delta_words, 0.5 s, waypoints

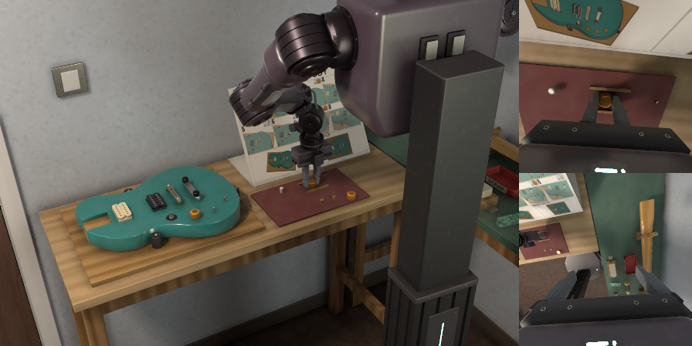R 489 637 1672, 0 100 0, 93 0 37, 110. L 118 1018 1599, 0 100 0, 89 0 45, 24. Base. Camera 1045, -2 52 85, 100 3 0

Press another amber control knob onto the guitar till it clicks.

R right 0 tipaway 0 L left 110 up 58 near 79 tipaway 0 close 23 B500500500
